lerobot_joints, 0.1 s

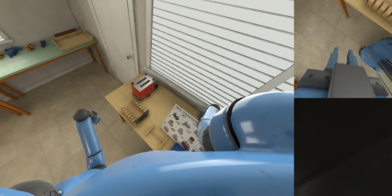R joints 62 28 42 0 -70 25, 310 -643 29, 0 0 -100, -100 -5 0, 46. L joints 8 0 117 0 -100 -48, 478 274 239, 29 4 -95, -60 -77 -22, 28. Torso joints 838. Base. Camera 99 -20 952, 54 -15 -83, -27 -96 0
{"right_j1.pos": 61.8, "right_j2.pos": 27.7, "right_j3.pos": 41.8, "right_j4.pos": 0.0, "right_j5.pos": -69.5, "right_j6.pos": 25.5, "right_grip.pos": 49, "left_j1.pos": 8.4, "left_j2.pos": 0.0, "left_j3.pos": 117.3, "left_j4.pos": 0.1, "left_j5.pos": -100.0, "left_j6.pos": -47.7, "left_grip.pos": 29, "t1.pos": 837.9, "forward.pos": 0.0, "left.pos": 0.0, "turn_left.pos": 0.0}

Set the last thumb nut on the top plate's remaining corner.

{"right_j1.pos": 61.8, "right_j2.pos": 29.2, "right_j3.pos": 36.9, "right_j4.pos": 0.0, "right_j5.pos": -66.1, "right_j6.pos": 25.5, "right_grip.pos": 49, "left_j1.pos": 8.5, "left_j2.pos": 0.0, "left_j3.pos": 117.3, "left_j4.pos": 0.1, "left_j5.pos": -100.0, "left_j6.pos": -47.8, "left_grip.pos": 29, "t1.pos": 837.9, "forward.pos": 0.0, "left.pos": 0.0, "turn_left.pos": 0.0}
